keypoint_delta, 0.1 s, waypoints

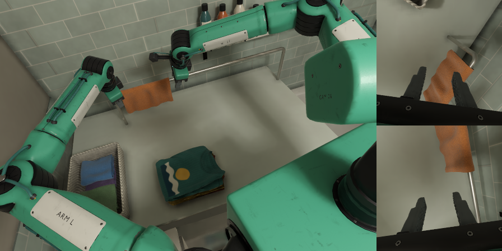R -117 520 721, -26 89 38, -18 -43 88, 45. L -352 529 643, -15 91 38, -55 -40 73, 44. Base. Camera 820, -10 74 67, 99 13 0

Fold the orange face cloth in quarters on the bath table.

R517498507498500498498500498 L518494508496500496496500496 B499497498
